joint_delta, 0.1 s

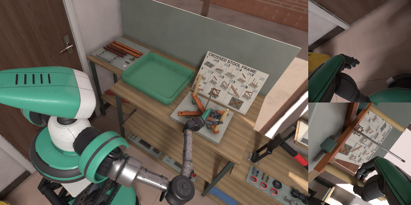R joints 58 72 -59 103 -7 -47 4, 640 -463 1004, 55 -82 -16, 83 55 -2, 15, tips 14 31 124, 23 61 125, 5 61 125, -10 43 56, -22 42 51. L joints -8 10 5 23 12 -20 97, -5 334 321, 5 -47 -88, 40 -80 45, 96, tips 15 12 123, 21 -106 124, 4 -106 125, -13 -107 122, -28 -104 102. Torso joints 232. Base. Camera -102 -510 1829, 55 37 -75, 62 -78 6

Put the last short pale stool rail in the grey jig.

R500499500499500501500485t502519494i499492497m500492497r500499501l500500500 L499500500501499499501500
